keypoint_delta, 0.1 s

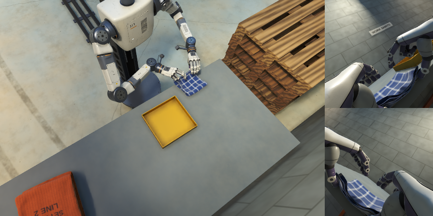R 146 1161 735, 69 64 -33, 58 -77 -28, 70, tips 15 4 124, 24 89 125, 7 89 125, -10 41 66, -21 39 59. L 225 1161 791, 6 64 -77, -5 77 64, 70, tips 15 -4 124, 21 -89 126, 4 -89 125, -12 -90 121, -27 -90 109. Base. Camera 2006, 2 91 40, 100 -2 0

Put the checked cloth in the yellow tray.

R500500500503496499497503502t500501500i500500500m500500500r500500500l500500500 L500500500t500499500i500500500m500500500r500500500l500499499
